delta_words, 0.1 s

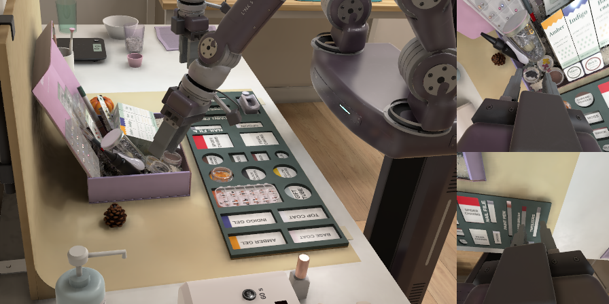R -51 545 1306, 0 100 1, -53 0 85, 30. L -77 578 938, -42 90 -11, 41 30 86, 44. Base. Camera 674, 5 52 85, 100 -9 0

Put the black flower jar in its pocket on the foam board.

R right 0 L left 10 down 12 near 1 tipleft 1 B500500500
